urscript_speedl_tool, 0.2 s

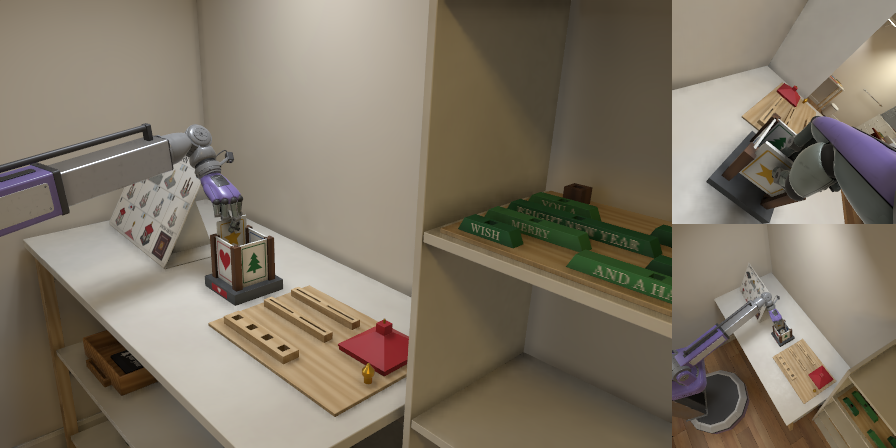R -251 544 1437, 4 100 -3, 68 -5 -73, 0, tips 16 40 121, 24 54 121, 8 54 122, -8 29 64, -17 31 57. Base. Camera 1494, 0 35 94, 100 -1 0

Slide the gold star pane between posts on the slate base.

speedl(in_tool([-0.002, -0.005, 0.091, 0.00, 0.00, 0.00]), a=5)
rq_move(255)
set_thumb([0.000, 0.000, 0.000])
set_index([0.000, 0.000, 0.000])
set_middle([0.000, 0.000, 0.000])
set_ring([0.000, 0.000, 0.000])
set_little([0.000, 0.000, 0.000])
set_base([0.000, 0.000, 0.00])
